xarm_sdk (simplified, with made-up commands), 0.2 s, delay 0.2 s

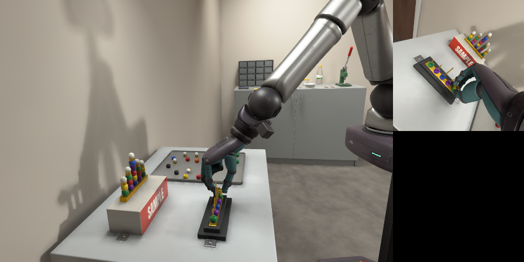R 619 173 52, 0 0 -100, 100 1 0, 6, tips 14 35 124, 24 57 126, 6 57 126, -10 43 56, -22 42 51. Base. Camera 691 768 365, -3 -96 -26, -100 5 -5
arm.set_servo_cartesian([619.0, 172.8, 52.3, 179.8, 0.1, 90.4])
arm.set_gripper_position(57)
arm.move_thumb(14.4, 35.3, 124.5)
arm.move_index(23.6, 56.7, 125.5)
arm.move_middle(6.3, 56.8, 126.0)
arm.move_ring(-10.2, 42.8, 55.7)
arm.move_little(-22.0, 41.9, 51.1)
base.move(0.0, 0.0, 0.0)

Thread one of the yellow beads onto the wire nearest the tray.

arm.set_servo_cartesian([618.8, 171.8, 51.7, 179.7, 0.1, 90.4])
arm.set_gripper_position(0)
arm.move_thumb(15.2, 47.9, 120.4)
arm.move_index(22.9, 50.8, 123.4)
arm.move_middle(5.9, 49.7, 122.8)
arm.move_ring(-10.3, 43.0, 55.3)
arm.move_little(-21.6, 41.9, 51.3)
base.move(0.0, 0.1, 0.0)
